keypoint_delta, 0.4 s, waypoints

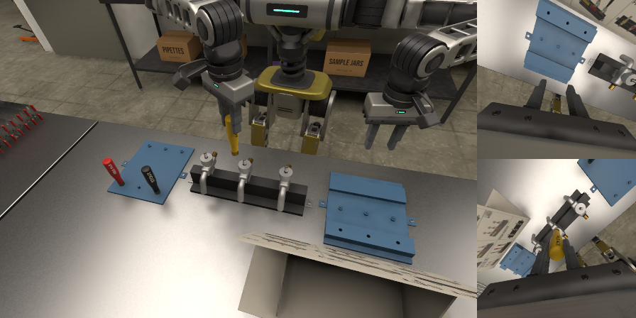R -43 367 448, -1 100 0, -61 -1 79, 26. L 292 441 436, 0 100 -1, -99 0 12, 40. Base. Camera 1498, -6 73 68, 100 8 0

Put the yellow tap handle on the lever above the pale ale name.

R596509487484500520516500479 L500500500 B500500500
